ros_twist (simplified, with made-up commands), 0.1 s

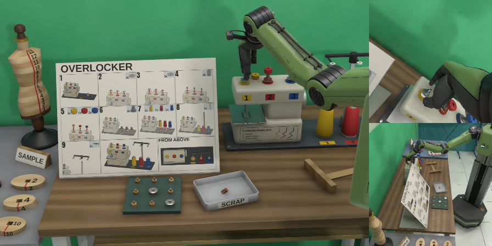R 656 -495 232, 0 0 -100, 65 -76 0, 22, tips 15 21 124, 15 73 125, 6 43 74, -10 40 66. Base. Camera -72 757 856, 54 -69 -48, -80 -60 -3

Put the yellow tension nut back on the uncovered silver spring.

twist: {linear: {x: -0.007, y: -0.022, z: 0.063}, angular: {x: 0.00, y: 0.00, z: -0.05}}
gripper: {position: 0.022}
thumb: {thumb_x: 0.000, thumb_y: 0.000, thumb_z: 0.000}
index: {index_x: 0.000, index_y: 0.000, index_z: 0.000}
middle: {middle_x: 0.000, middle_y: 0.000, middle_z: 0.000}
ring: {ring_x: 0.000, ring_y: 0.000, ring_z: 0.000}
cmd_vel: {linear: {x: 0.000, y: 0.000}, angular: {z: 0.00}}
